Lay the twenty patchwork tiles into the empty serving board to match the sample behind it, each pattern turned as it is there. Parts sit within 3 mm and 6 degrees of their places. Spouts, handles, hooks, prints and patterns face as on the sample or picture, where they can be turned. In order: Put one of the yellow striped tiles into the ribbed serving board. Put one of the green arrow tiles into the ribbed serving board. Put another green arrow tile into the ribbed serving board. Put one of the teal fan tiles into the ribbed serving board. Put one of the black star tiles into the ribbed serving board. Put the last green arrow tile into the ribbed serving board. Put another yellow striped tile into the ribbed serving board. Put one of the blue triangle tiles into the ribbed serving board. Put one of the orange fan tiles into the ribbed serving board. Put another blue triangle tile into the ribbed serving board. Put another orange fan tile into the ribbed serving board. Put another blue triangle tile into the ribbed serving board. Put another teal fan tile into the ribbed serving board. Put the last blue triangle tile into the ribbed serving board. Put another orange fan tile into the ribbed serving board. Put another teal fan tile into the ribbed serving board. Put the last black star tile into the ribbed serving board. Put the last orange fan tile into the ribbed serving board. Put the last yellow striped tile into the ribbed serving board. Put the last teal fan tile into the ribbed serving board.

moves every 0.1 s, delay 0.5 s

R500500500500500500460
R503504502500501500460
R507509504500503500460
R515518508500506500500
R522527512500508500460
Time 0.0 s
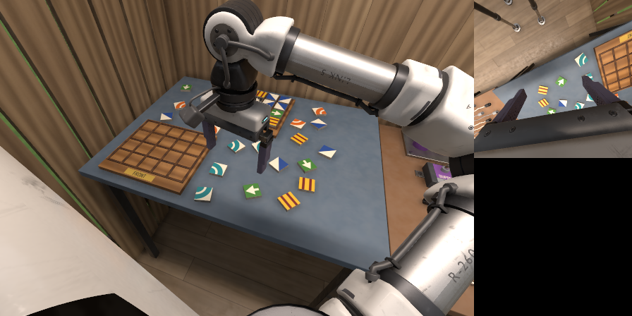C546 R498587328500600499417500555110e577549292 E534546

R528535516500509500500
R530539517501509500500
R531540517501509500500
R531541516500509499500
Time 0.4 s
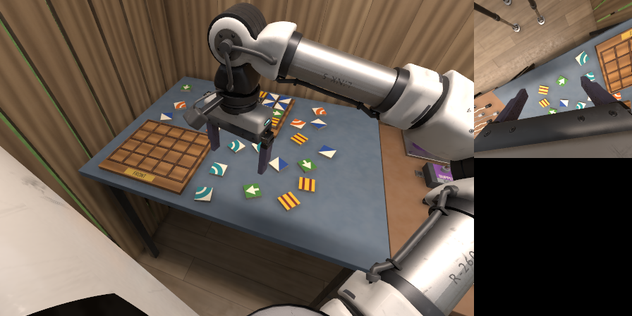C546 R500589330500600499418500557098e578550291 E534546

R531541517500509499500
R530541517501509500500
R530541517501509500500
R531541517501509500500
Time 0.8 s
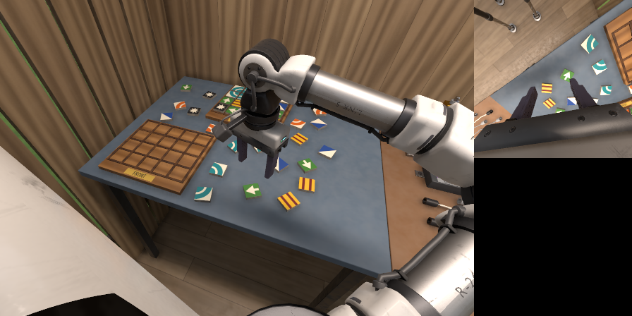C546 R512605336499600500427500568065e585560285 E534546

R529538516500509499500
R526532515500509500500
R521523511501508499500
R514516508501507500500
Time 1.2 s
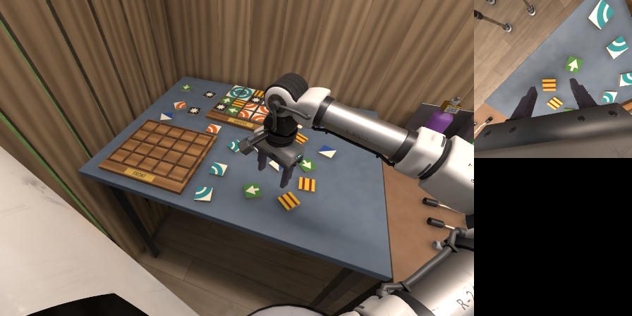C546 R524622343499600500436500577065e589569281 E534546

R507509504
R502504502500502500500
hold
R500500500
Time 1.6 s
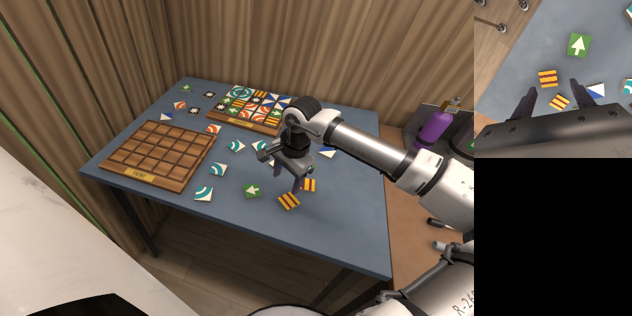C546 R535635349500600500446500584065e591576278 E534546

hold
hold
R500506498
R501513495
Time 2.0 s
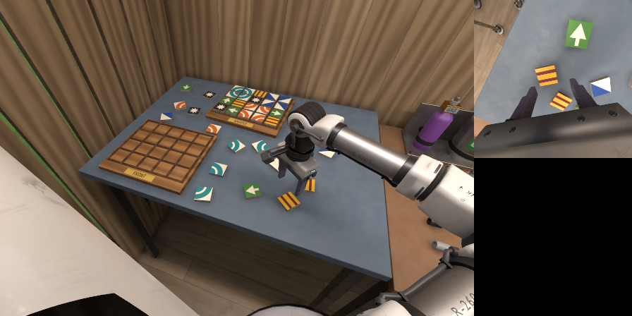C546 R536638350500600500449500586065e591577278 E534546

R502521493500501500500
R503524492
R503525493
R502523495
R501519497
R500513499
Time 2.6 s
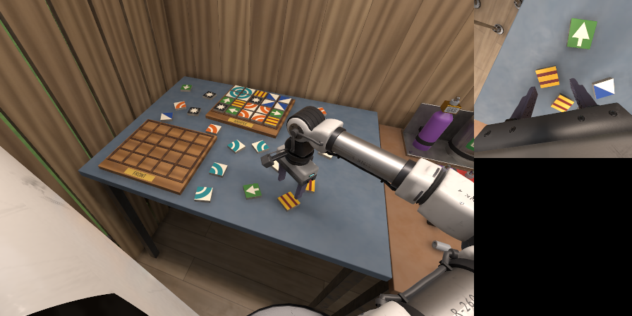C546 R537641349500600500450500586065e591578278 E534546

R500507500
hold
hold
hold
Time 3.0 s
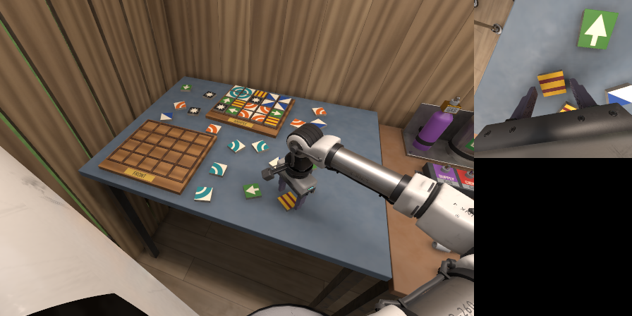C546 R537652346500600500450500587065e592583275 E534546

R500500500500500500460
R500500500500500500460
R500500500500500500460
hold
R500500500500500500460
R500500500500500500490
R500495500500500500490
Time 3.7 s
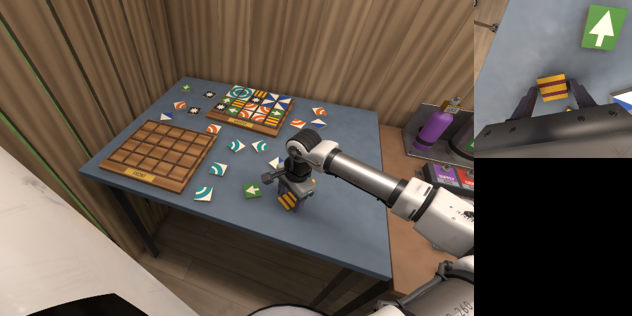C546 R537653346500600500450500587065e592584275 E534546

R500487500500501500490
R496479501500499500500
R489474503500496500500
R478474506500493500500
